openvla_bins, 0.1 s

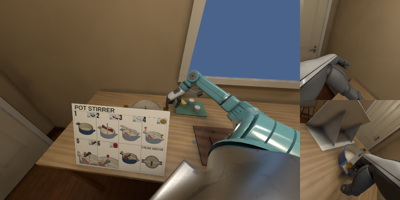R 143 45 669, 0 76 65, -99 9 -10, 25, tips 15 19 124, 14 74 125, 6 44 74. L -431 -92 157, 56 -11 82, 77 44 -47, 96, tips 15 12 123, 21 -106 124, 4 -106 125. Base. Head -40 40. Camera 554, 0 -76 -64

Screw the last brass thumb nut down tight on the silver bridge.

127 132 124 128 128 128 64 128 128 128 129 127 128 128 128 128 128 128 128 128 128 128 255 128 128 128 128 128 128 128 128 128 128 128 128 128 128
